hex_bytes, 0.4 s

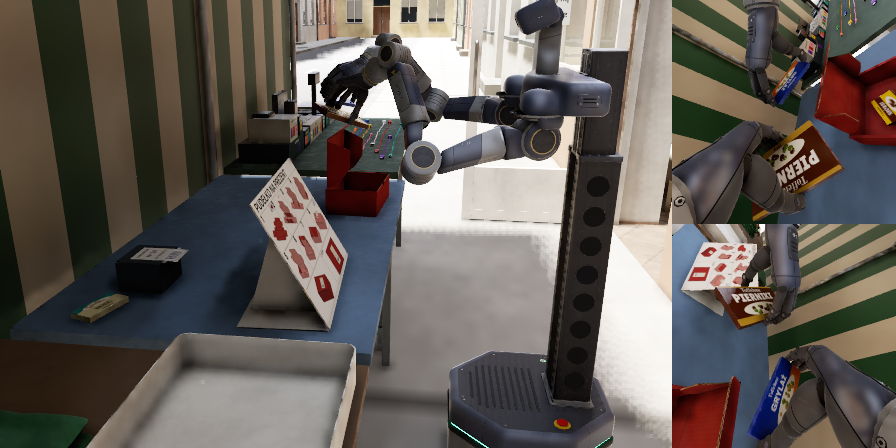R 9 234 1956, -49 87 10, -57 -23 -79, 96, tips 16 -21 118, 21 109 122, 4 108 125, -13 108 120, -28 103 103. L 18 256 1774, -45 89 0, 47 23 -85, 80, tips 15 -1 124, 21 -96 126, 4 -96 125, -12 -96 122, -28 -92 108. Base. Camera 1398, 0 31 95, 100 1 0

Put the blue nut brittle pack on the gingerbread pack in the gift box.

800800800800800800000800800800800800800800800800800800800800800800CA481B8146B088650752F800800800800800800800800800800800800800800800800800800
